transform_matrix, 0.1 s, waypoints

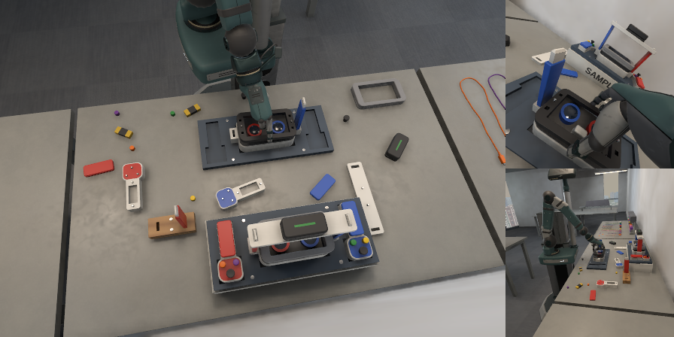R -2 411 82, -18 3 -98, 15 99 0, 59, tips 15 -3 124, 15 99 125, 6 45 63. Base. Camera 197 823 826, -15 -36 -92, -95 32 3
matrix: -0.973 0.146 -0.180 -0.002 0.144 0.989 0.027 0.411 0.182 0.000 -0.983 0.082; gripper: 0.059; thumb: 0.015 -0.003 0.124; index: 0.015 0.099 0.125; middle: 0.006 0.045 0.063
base: 0.000 0.000 0.000

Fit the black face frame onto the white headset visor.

matrix: -0.973 0.146 -0.180 -0.001 0.144 0.989 0.027 0.411 0.182 0.001 -0.983 0.074; gripper: 0.044; thumb: 0.015 0.016 0.125; index: 0.016 0.079 0.127
